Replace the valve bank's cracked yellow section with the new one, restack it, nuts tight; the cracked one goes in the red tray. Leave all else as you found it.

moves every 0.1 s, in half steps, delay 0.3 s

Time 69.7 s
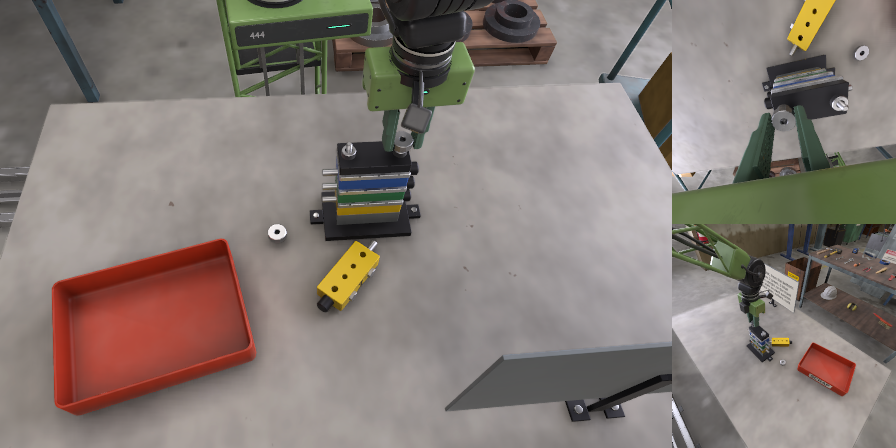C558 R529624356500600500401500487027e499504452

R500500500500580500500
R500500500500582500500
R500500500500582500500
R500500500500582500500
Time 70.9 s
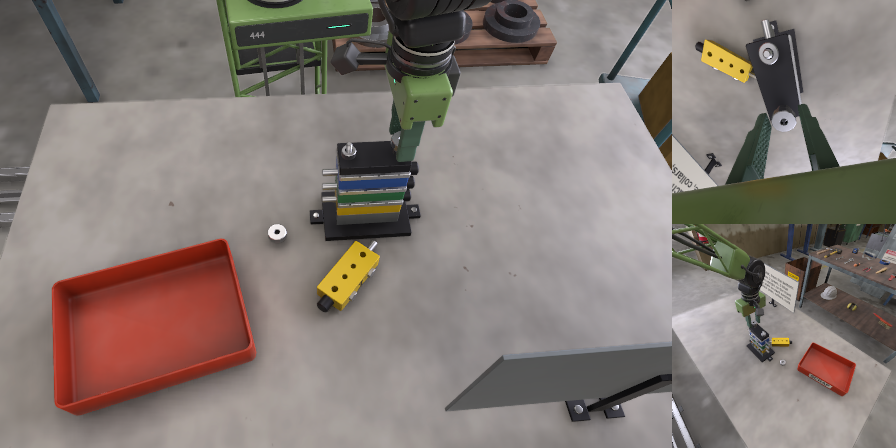C558 R529624356500600500495500600036e499504452

R500500500500582500500
R500500500500582500500
R500500500500582500500
R500500500500582500500
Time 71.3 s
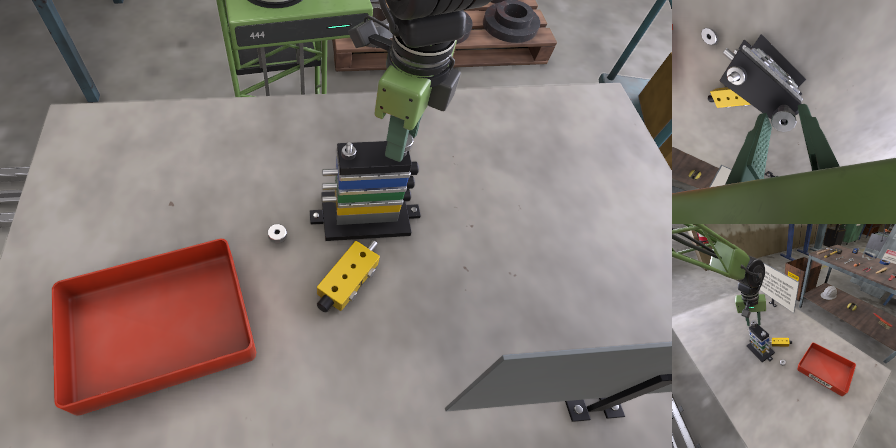C558 R529624356500600500554500584036e499504452

R500500500500582500500
R500500500501582498500
R500500500501582498500
R500500500500580500500
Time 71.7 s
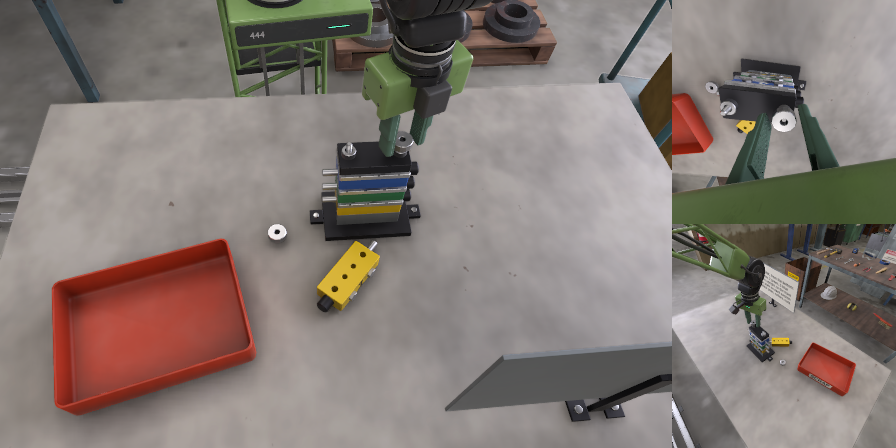C558 R529624356500600500593500538036e499504452

R500500500500580500500
R500500500500582500500
R500500500500582500500
R500500500500582500500
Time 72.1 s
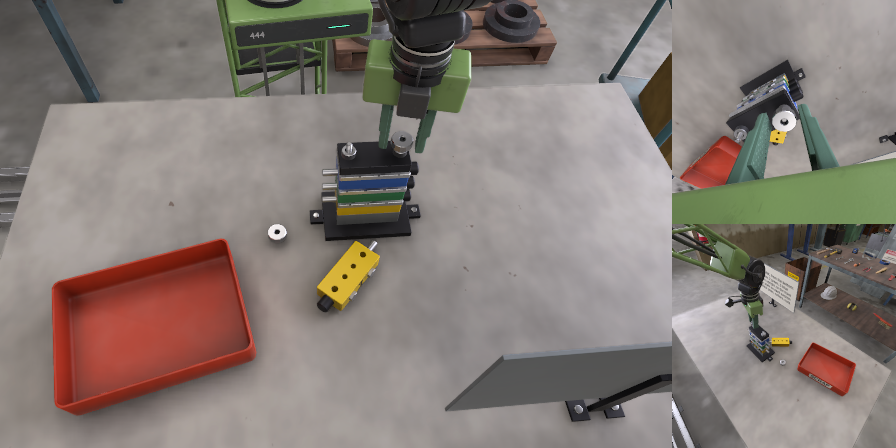C558 R529624356500600500598500478036e499504452

R500500500500582500500
R500500500500582500500
R500500500500582500500
R500500500500582500500
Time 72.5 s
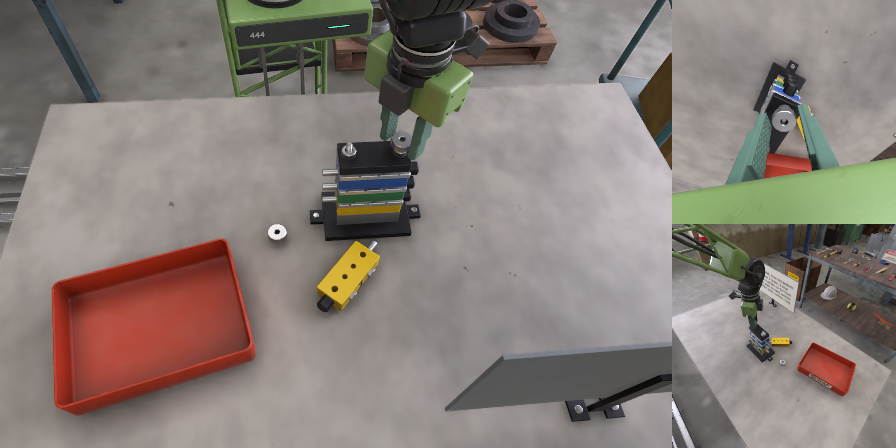C558 R529624356500600500567500426036e499504452

R500500500500582500500
R500500500500582500500
R500500500500582500500
R500500500500582500500
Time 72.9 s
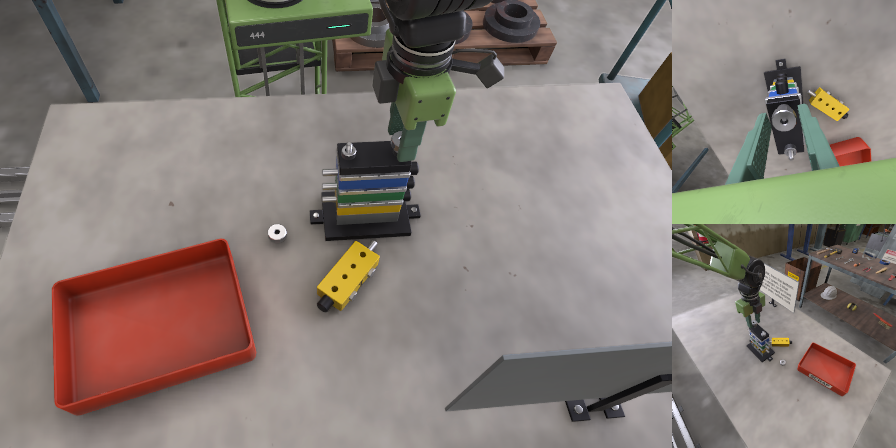C558 R529624356500600500512500401036e499504452

R500500500500582500500
R500500500500582500500
R500500500500582500500
R500500500500576500500
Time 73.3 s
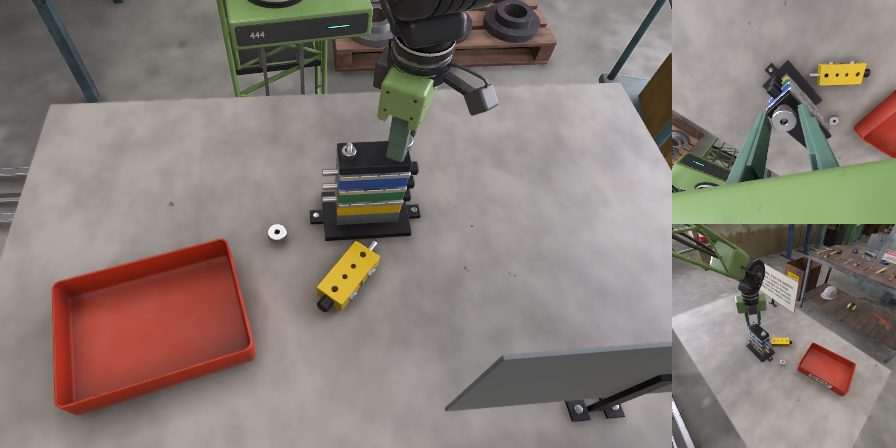C558 R529624356500600500452500412036e499504452

R500500500500548500500
hold
hold
hold
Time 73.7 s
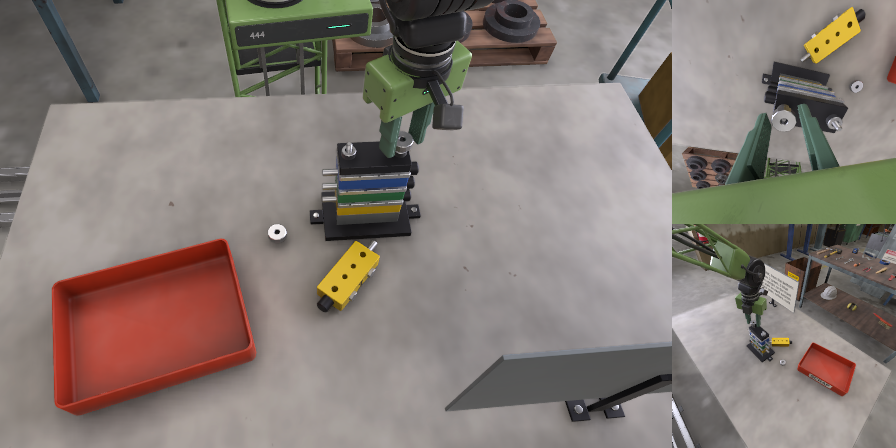C558 R529624356500600500412500452036e499504452

R500498500500488500488
R500498500500474500500
R500500500500450500500
R500500500500428500500
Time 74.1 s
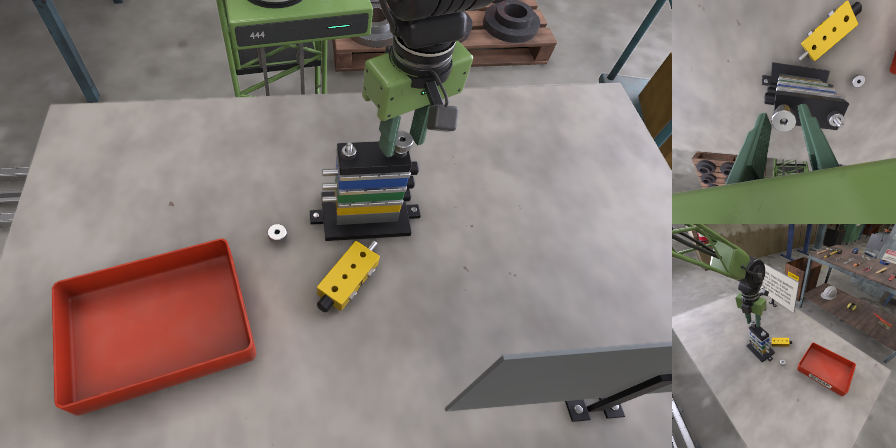C558 R529624356500600500412500453036e499504452

R500500500500420500500
R500500500500418500500
R500500500500418500500
R500500500500418500500
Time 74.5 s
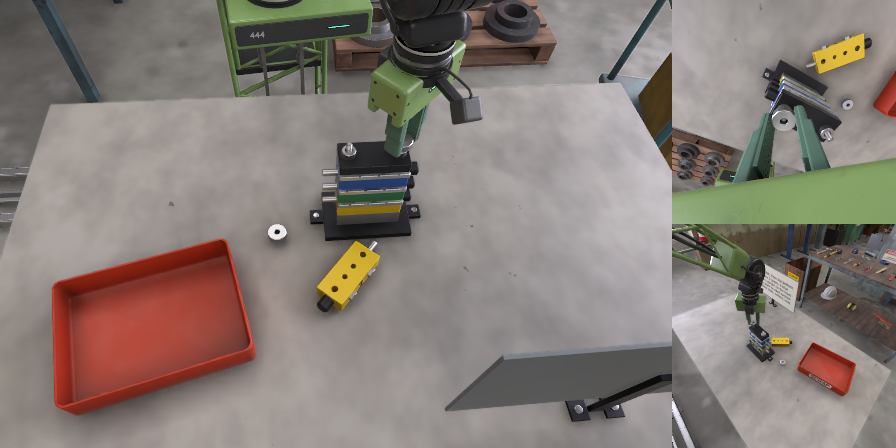C558 R529624356500600500438500421027e499504452

R500500500500418500500
R500500500500418500500
R500500500500418500500
R500500500500418500500
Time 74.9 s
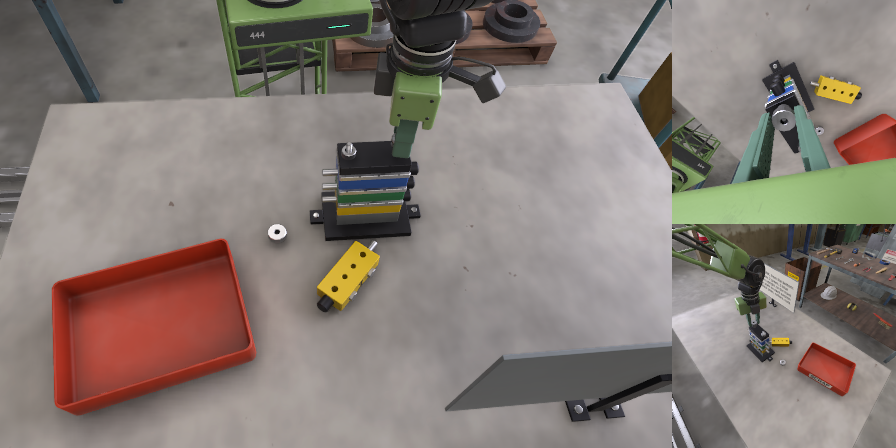C558 R529624356500600500495500400027e499504452

R500500500500418500500
R500500500500418500500
R500500500500418500500
R500500500500418500500
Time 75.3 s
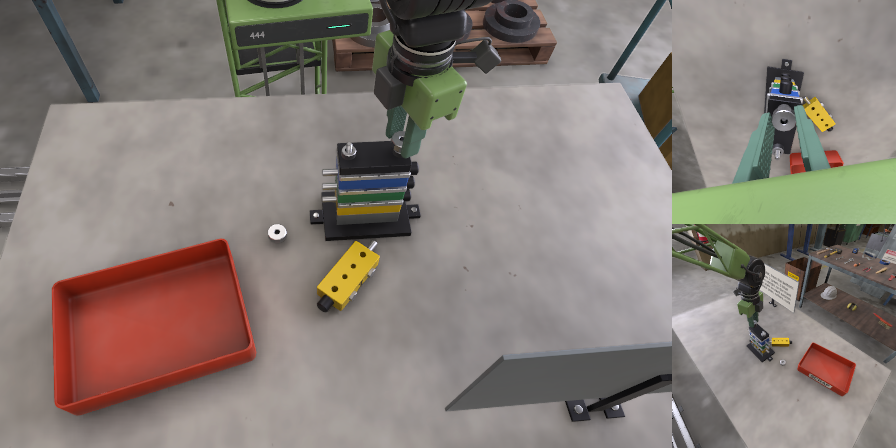C558 R529624356500600500553500415027e499504452

R500500500500418500500
R500500500500418500500
R500500500500418500500
R500500500500418500500
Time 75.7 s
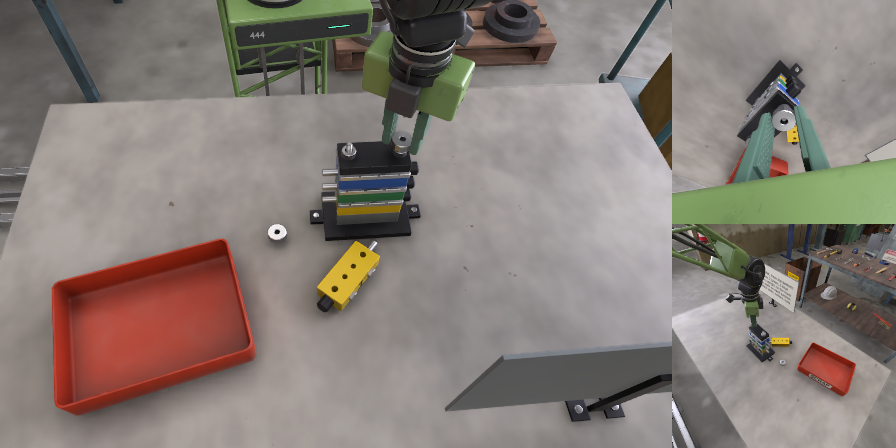C558 R529624356500600500592500461027e499504452

R500500500500418500500
R500500500500418500500
R500500500500418500500
R500500500500418500500
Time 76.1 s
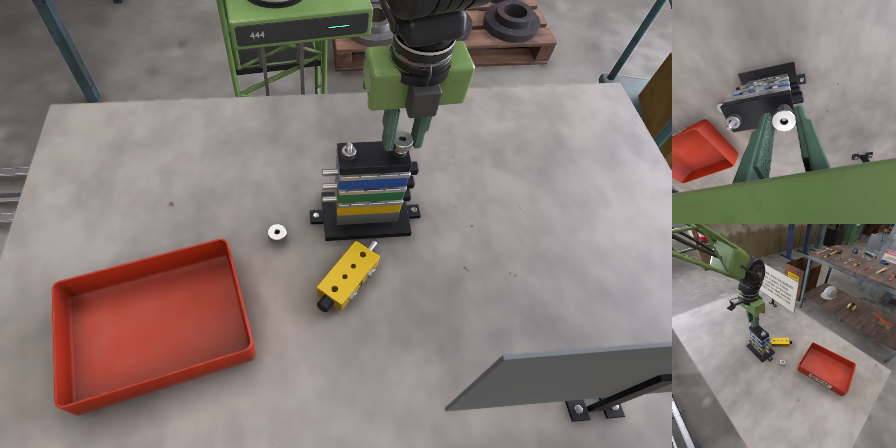C558 R529624356500600500598500522027e499504452

R500500500500418500500
R500500500500418500500
R500500500500418500500
R500500500500418500500
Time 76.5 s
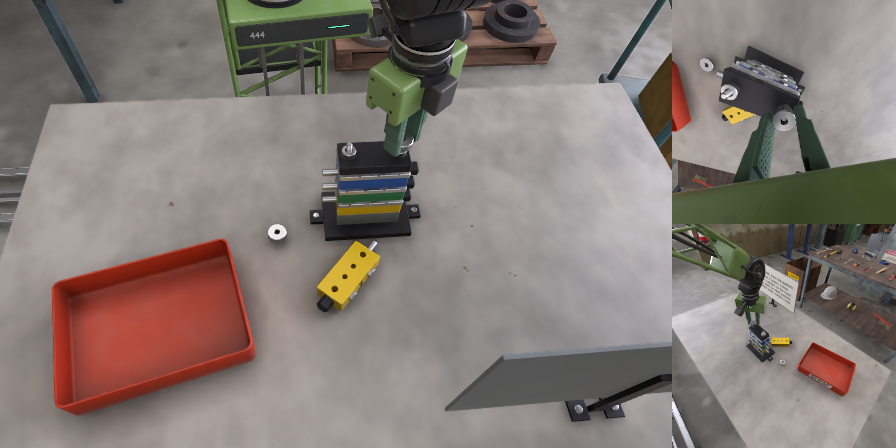C558 R529624356500600500567500574027e499504452

R500500500500418500500
R500500500500418500500
R500500500500418500500
R500500500500418500500
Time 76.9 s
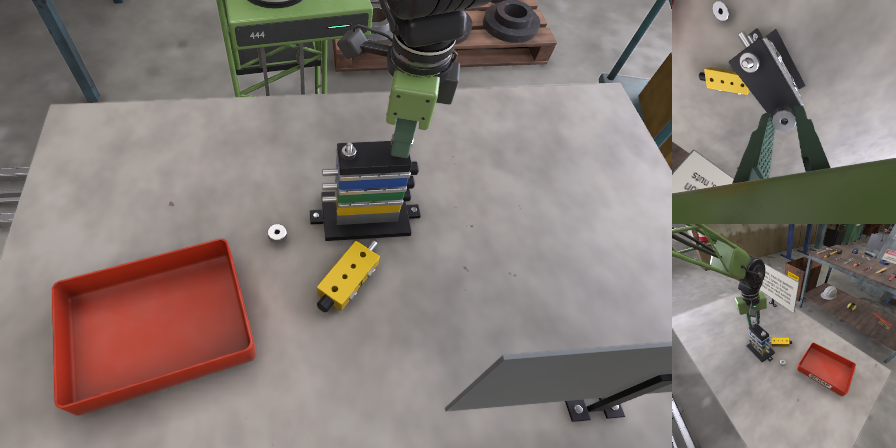C558 R529624356500600500512500599027e499504452

R500500500500418500500
R500500500500418500500
R500500500500418500500
R500500500500418500500
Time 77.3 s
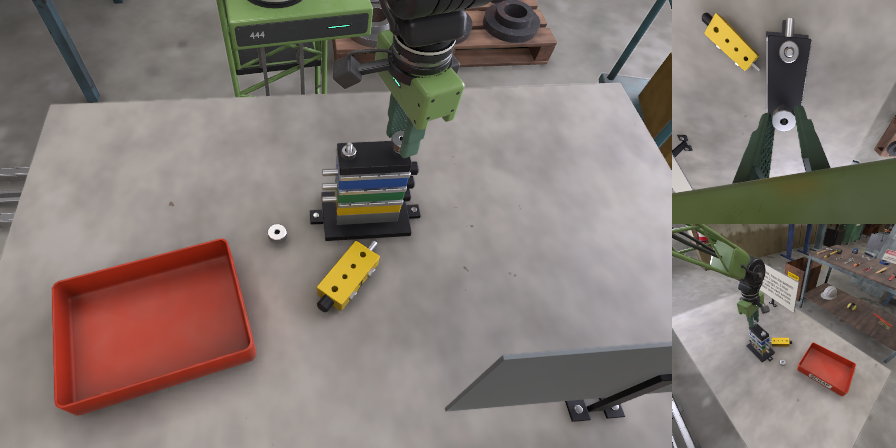C558 R529624356500600500453500588027e499504452

R500500500500418500500
R500500500500418500500
R500500500500416500500
R500500500500422500500
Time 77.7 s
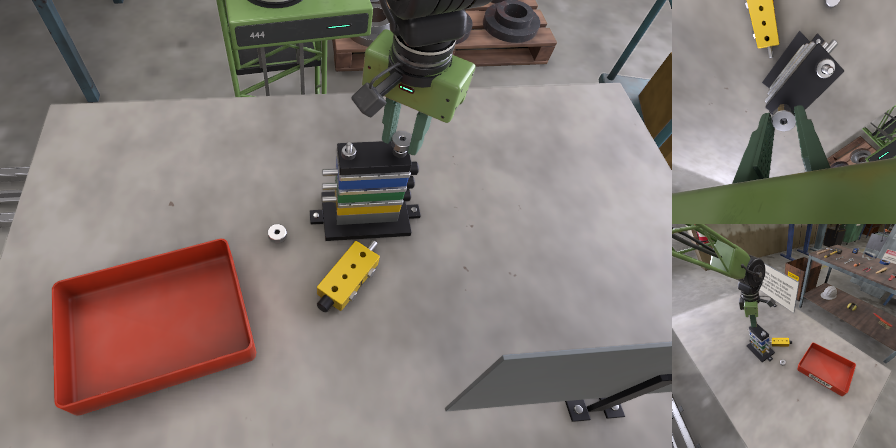C558 R529624356500600500411500545027e499504452

R500500500500452500500
hold
hold
hold
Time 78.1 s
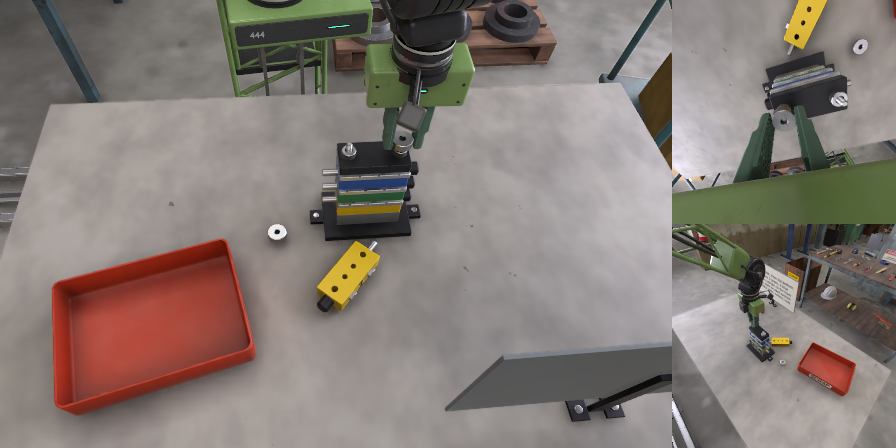C558 R529624356500600500401500489027e499504452

R500500500500512500510
R500500500500526500509
R500500500500550500500
R500500500500572500500
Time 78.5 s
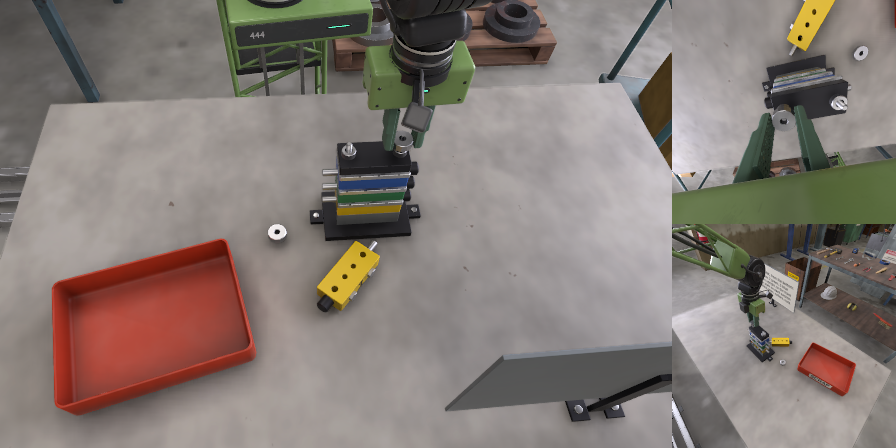C558 R529624356500600500401500488027e499504452

R500500500500580500500
R500500500500582500500
R500500500500582500500
R500500500500582500500
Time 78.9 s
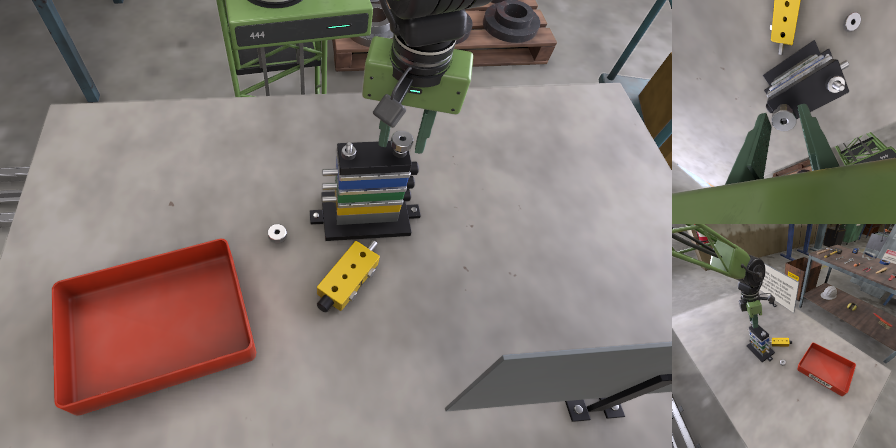C558 R529624356500600500404500529036e499504452

R500500500500582500500
R500500500500582500500
R500500500500582500500
R500500500500582500500
